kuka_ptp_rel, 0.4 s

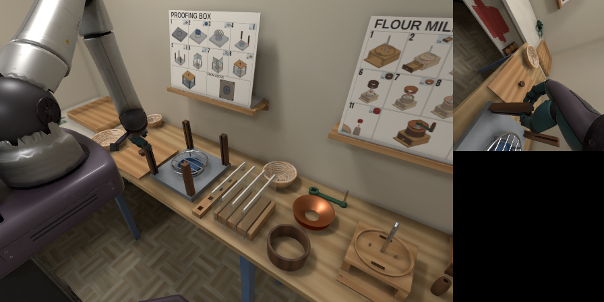R joints -34 60 -6 119 -33 -45 -31, 408 260 168, 42 -1 -91, 2 100 0, 25, tips 15 27 124, 23 66 125, 7 66 125, -10 43 56, -22 41 51. Torso joints 964. Base. Camera -16 -493 702, 63 51 -59, 59 -80 -6

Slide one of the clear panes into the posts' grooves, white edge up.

GRIP(31.0)
SET_thumb({thumb_x -0.1, thumb_y -1.0, thumb_z 0.0})
SET_index({index_x 0.2, index_y 0.5, index_z -0.1})
SET_middle({middle_x -0.1, middle_y 2.1, middle_z -0.1})
SET_ring({ring_x 0.4, ring_y -2.1, ring_z 7.0})
SET_little({little_x 0.4, little_y -1.4, little_z 5.4})
